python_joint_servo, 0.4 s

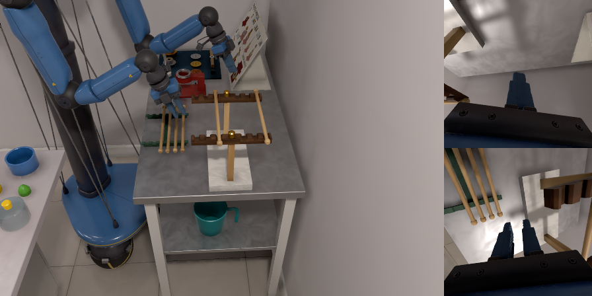R joints -24 5 118 3 -99 85, 482 -24 186, 34 21 -92, 79 46 40, 20. L joints 10 8 118 2 -100 -4, 542 290 216, 45 5 -89, -10 100 0, 0. Torso joints 744. Base. Camera 1102 -927 989, -33 67 -67, 89 45 1
right.servo_j([-0.423, 0.089, 2.054, 0.046, -1.733, 1.481])
right.gripper.move(0.020)
left.servo_j([0.174, 0.146, 2.066, 0.031, -1.739, -0.064])
left.gripper.move(0.000)
torso.move(0.744)
base.move(0.000, 0.000, 0.000)

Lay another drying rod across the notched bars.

right.servo_j([-0.594, -0.140, 2.097, -0.021, -1.548, 1.630])
